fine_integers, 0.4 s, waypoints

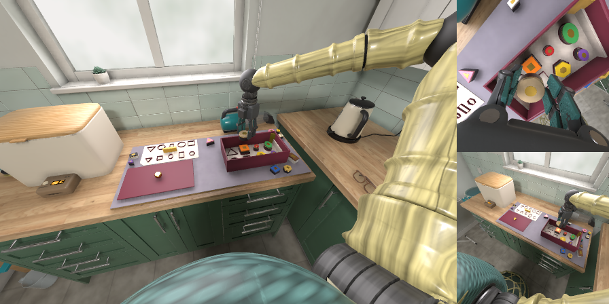R 676 -325 155, 0 -1 -100, -91 -42 0, 51. Base. Head -20 42. Camera 129 -30 581, 69 -26 -67, -35 -94 0
67626,-32469,15483,26389,-16923,90,5057,0,0,0,-3543,7361

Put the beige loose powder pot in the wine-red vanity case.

63381,-26334,14520,27997,-14144,-23,4093,-3,4,0,-3540,7361
